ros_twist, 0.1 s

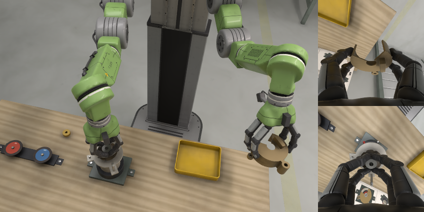R 578 -82 139, -1 0 -100, -62 79 0, 2, tips 19 -8 145, 18 10 146, -18 7 146, -18 -8 146. L 484 378 196, 34 15 -93, -43 90 -1, 80, tips 19 49 147, 18 -47 147, -18 -47 146, -18 49 147. Base. Camera 941 148 859, -61 -13 -78, -25 97 3

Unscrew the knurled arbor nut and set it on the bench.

right_twist: {linear: {x: 0.000, y: 0.000, z: 0.000}, angular: {x: 0.00, y: 0.01, z: 2.23}}
right_gripper: {position: 0.000}
right_thumb: {thumb_x: 0.000, thumb_y: 0.000, thumb_z: 0.000}
right_index: {index_x: 0.000, index_y: 0.000, index_z: 0.000}
right_middle: {middle_x: 0.000, middle_y: 0.000, middle_z: 0.000}
right_ring: {ring_x: 0.000, ring_y: 0.000, ring_z: 0.000}
left_twist: {linear: {x: 0.000, y: 0.000, z: 0.000}, angular: {x: 0.00, y: 0.00, z: 0.00}}
left_gripper: {position: 0.065}
left_thumb: {thumb_x: 0.000, thumb_y: 0.000, thumb_z: 0.000}
left_index: {index_x: 0.000, index_y: 0.000, index_z: 0.000}
left_middle: {middle_x: 0.000, middle_y: 0.000, middle_z: 0.000}
left_ring: {ring_x: 0.000, ring_y: 0.000, ring_z: 0.000}
cmd_vel: {linear: {x: 0.000, y: 0.000}, angular: {z: 0.00}}
